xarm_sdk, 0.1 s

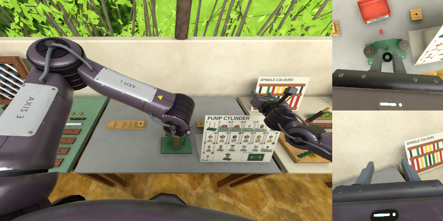R 618 -424 357, 96 -24 -17, -24 -97 0, 61. L 441 -22 246, 49 -8 -87, -16 -99 0, 21. Base. Camera 134 5 712, 67 7 -74, 10 -99 0
right.set_servo_cartesian([617.8, -423.9, 357.1, -179.7, -80.1, -14.4])
right.set_gripper_position(472)
left.set_servo_cartesian([440.9, -21.9, 245.8, -180.0, -30.0, -9.1])
left.set_gripper_position(160)
base.move(0.0, 0.0, 0.0)

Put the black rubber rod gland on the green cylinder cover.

right.set_servo_cartesian([617.8, -424.4, 356.9, -179.7, -80.0, -14.4])
left.set_servo_cartesian([444.1, -22.2, 245.4, -180.0, -30.0, -9.1])
left.set_gripper_position(86)
